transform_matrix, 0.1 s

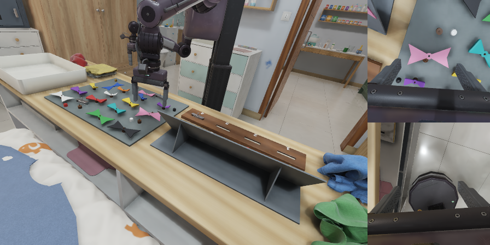R 441 -110 836, 0 0 -100, -26 -96 0, 110. L 259 514 858, 0 -1 -100, 97 -23 0, 105. Base. Camera 184 1130 1157, -9 -84 -53, -99 3 12
right matrix: 0.965 -0.263 -0.002 0.441 -0.263 -0.965 -0.001 -0.110 -0.001 0.001 -1.000 0.836; gripper: 0.110
left matrix: 0.233 0.972 -0.003 0.259 0.972 -0.233 -0.011 0.514 -0.011 0.000 -1.000 0.858; gripper: 0.105
base: 0.000 0.000 0.000

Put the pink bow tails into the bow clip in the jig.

right matrix: 0.965 -0.263 -0.002 0.442 -0.263 -0.965 -0.001 -0.110 -0.002 0.001 -1.000 0.835
left matrix: 0.231 0.972 -0.031 0.259 0.966 -0.233 -0.109 0.516 -0.113 -0.005 -0.994 0.850
